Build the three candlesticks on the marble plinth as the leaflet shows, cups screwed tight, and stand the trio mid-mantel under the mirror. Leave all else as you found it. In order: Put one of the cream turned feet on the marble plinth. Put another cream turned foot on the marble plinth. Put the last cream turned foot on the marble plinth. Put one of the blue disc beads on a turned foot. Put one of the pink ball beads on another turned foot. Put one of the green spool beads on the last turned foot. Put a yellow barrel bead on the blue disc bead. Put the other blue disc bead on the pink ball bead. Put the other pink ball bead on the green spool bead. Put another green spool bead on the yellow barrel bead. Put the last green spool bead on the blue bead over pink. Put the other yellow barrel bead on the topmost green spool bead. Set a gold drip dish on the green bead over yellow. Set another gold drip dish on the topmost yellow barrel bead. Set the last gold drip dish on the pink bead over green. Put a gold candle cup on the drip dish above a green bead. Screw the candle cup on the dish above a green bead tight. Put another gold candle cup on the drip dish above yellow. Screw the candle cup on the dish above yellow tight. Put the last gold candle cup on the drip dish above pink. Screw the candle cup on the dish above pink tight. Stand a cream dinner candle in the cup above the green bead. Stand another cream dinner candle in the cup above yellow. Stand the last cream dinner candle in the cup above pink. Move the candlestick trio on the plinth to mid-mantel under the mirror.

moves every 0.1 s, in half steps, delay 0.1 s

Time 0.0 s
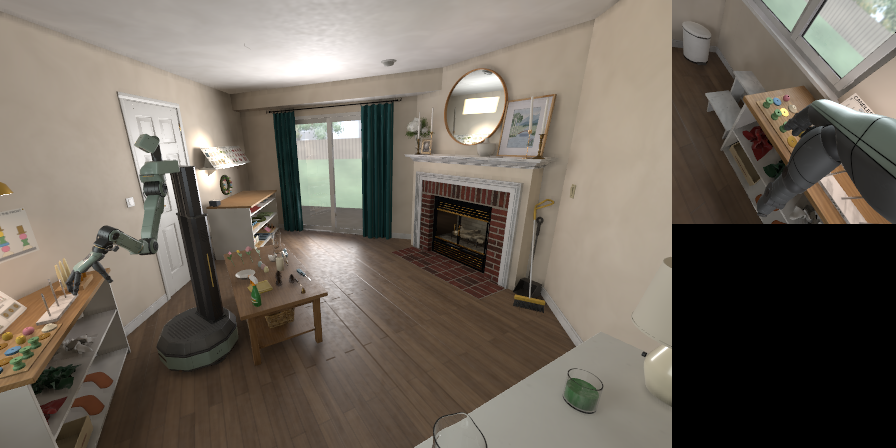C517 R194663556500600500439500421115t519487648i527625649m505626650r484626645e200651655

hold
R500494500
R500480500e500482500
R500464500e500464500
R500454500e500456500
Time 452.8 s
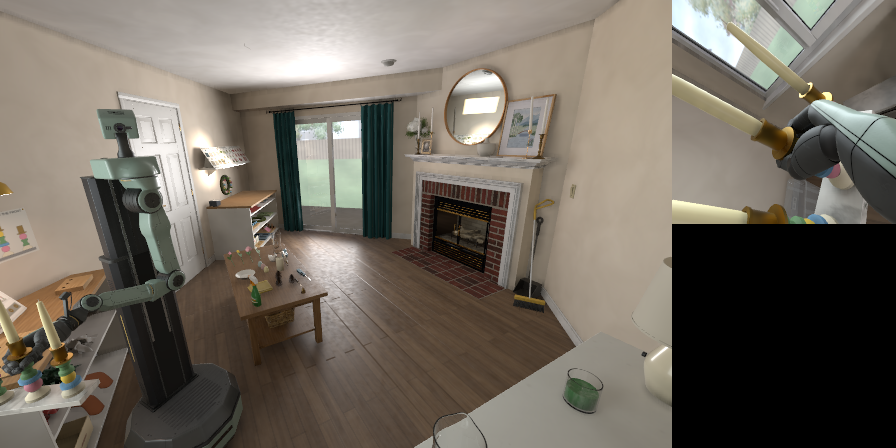C517 R261653417554509416417522449000t518551646i530567648m507566648r486553568e290660560

B502500505
B504500507
B505500510
B506500512
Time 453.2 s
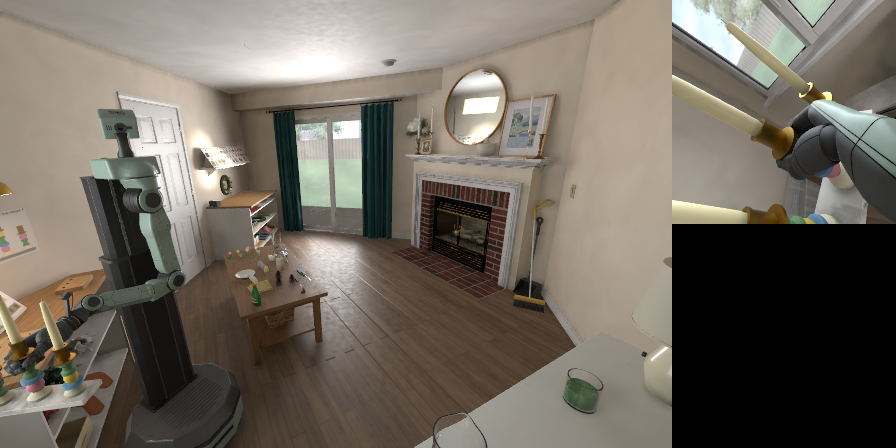C517 R264653417555509417418522448000t518551646i530567648m507566648r486553568e290660560

B506500513
B507500515
B508500517
B509500519
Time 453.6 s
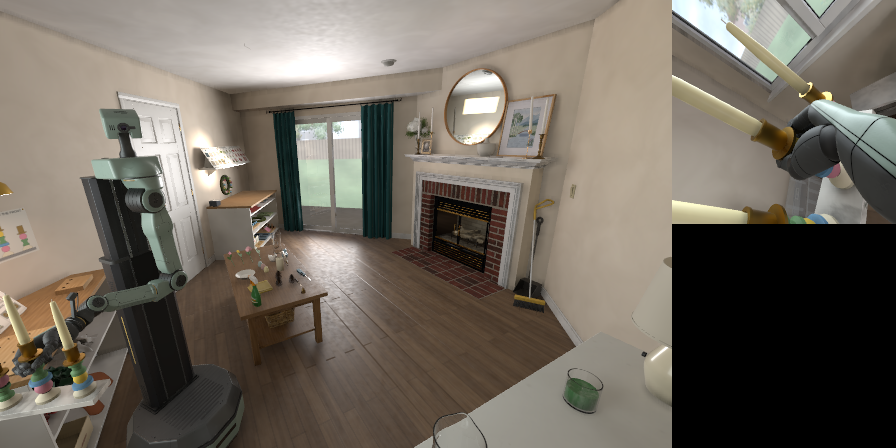C517 R273653416559509420420522444000t518551646i530567648m507566648r486553568e293660560

B510500520
R502492504 B511501522
B511501523
B511501523
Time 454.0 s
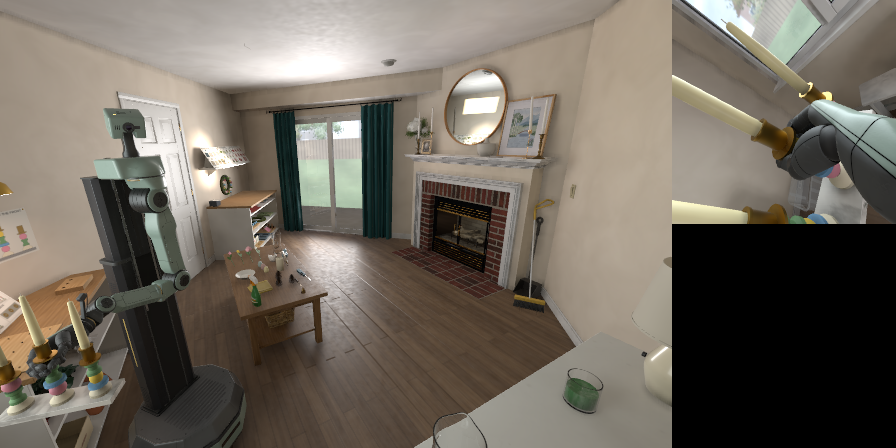C517 R287653414564509424424522439000t518551646i530567648m508567648r486553568e297660559

B512501524
B513501525
B513501526
B514501527
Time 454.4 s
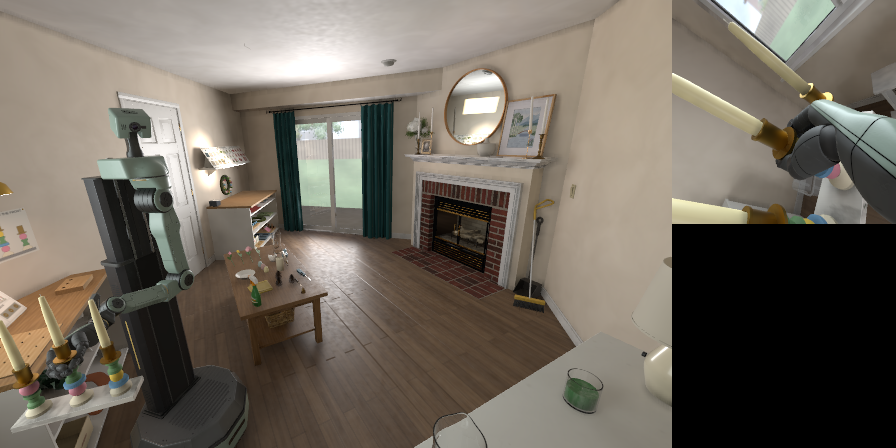C517 R303653414569509429429522433000t518551646i529567648m508566648r486552568e301660559

B514501527
B514501527
B514501527
B514501527
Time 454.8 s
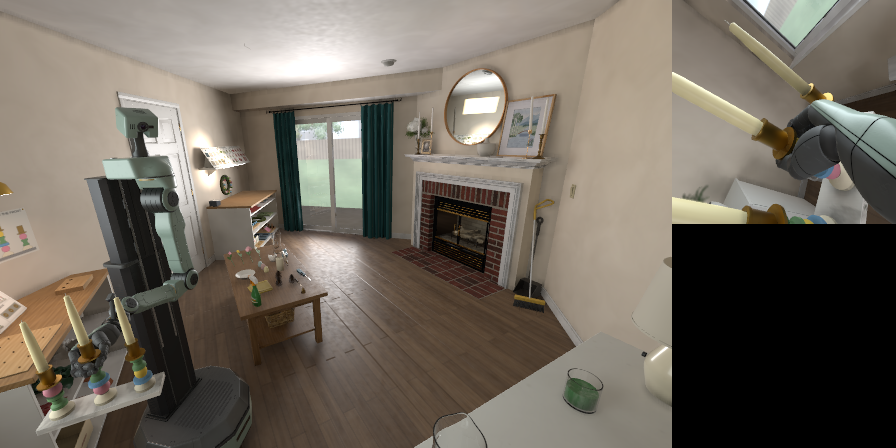C517 R321653414575509435435522427000t518551646i529567648m508566648r486552568e307660559

B513501527
B513501527
B513501527
R498490504502498503500 B513501526
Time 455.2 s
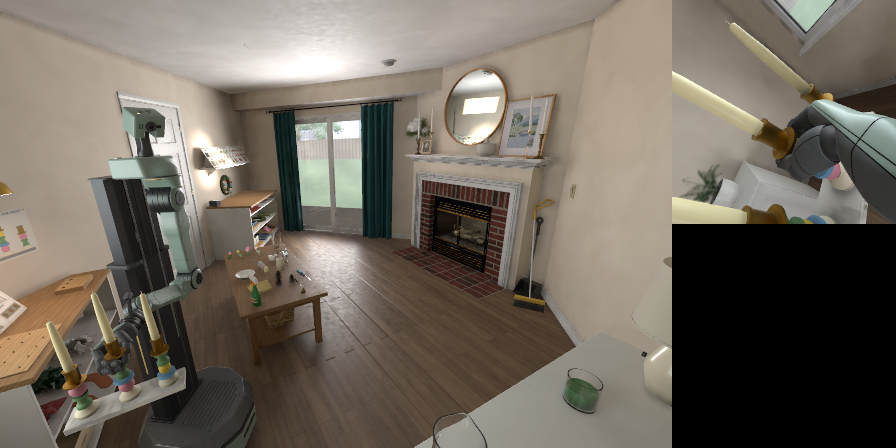C517 R339653417581509442441522422000t518551646i529567648m508566648r486552568e312660560

B513501525
B512501524
B512501523
B511501522
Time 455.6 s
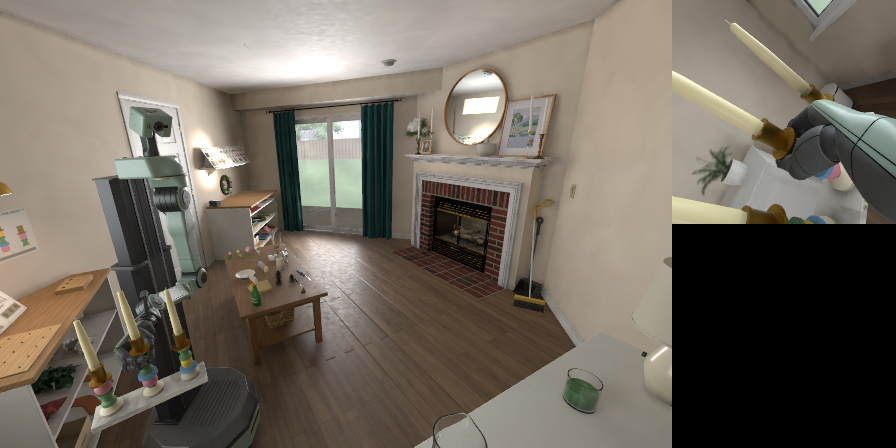C517 R355653420585509449448522417000t518551646i529568648m508565647r486552568e317660561

B510501521
B509501520
B509500518
R496492502 B508500516
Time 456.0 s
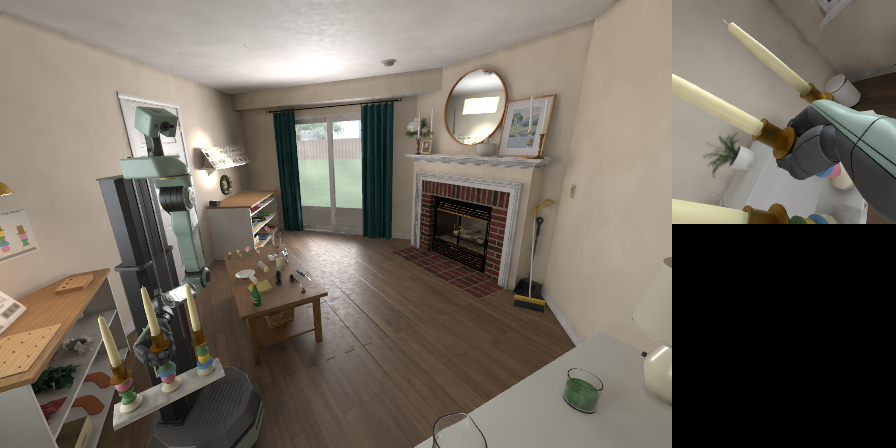C517 R367653424588509454453522414000t518552646i529568649m507565647r486552568e321660562

B507500515
B506500514
R497490503 B506500512
B505500509
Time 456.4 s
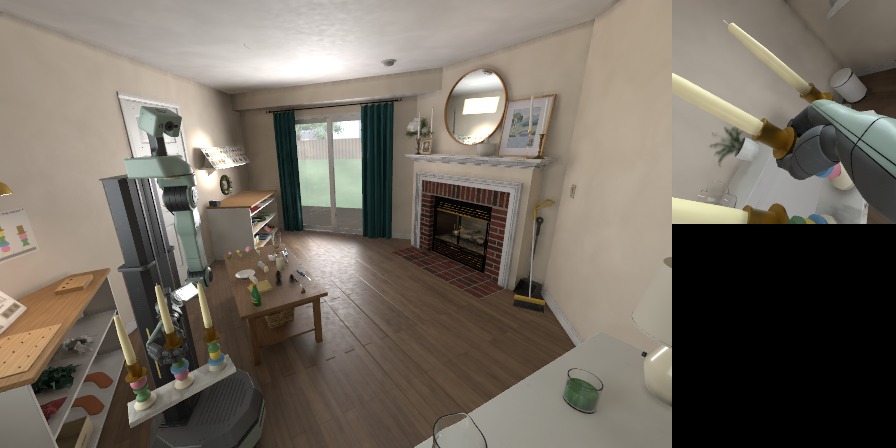C517 R376653427590509458457522412000t518552646i529568649m508566647r486552567e324660563

B503500507
B502500505
B501500504
hold
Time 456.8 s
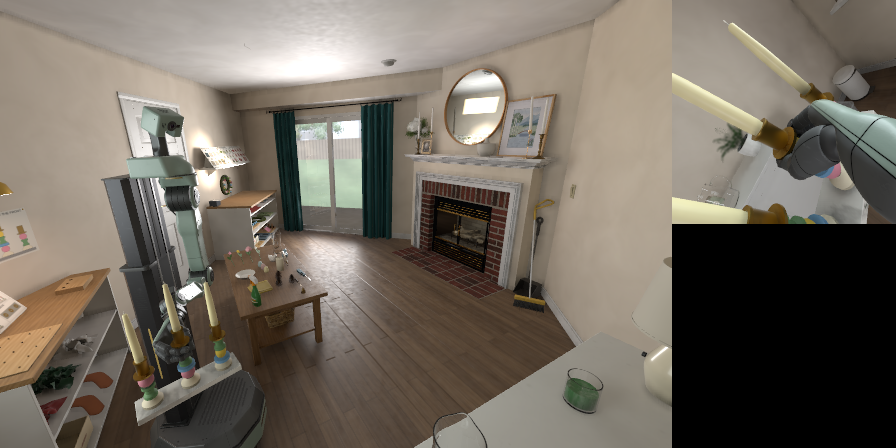C517 R379653428591509460459522412000t518552646i529568649m508566647r486552567e326660563

B501500501
B503500500
B504500500
B506500500
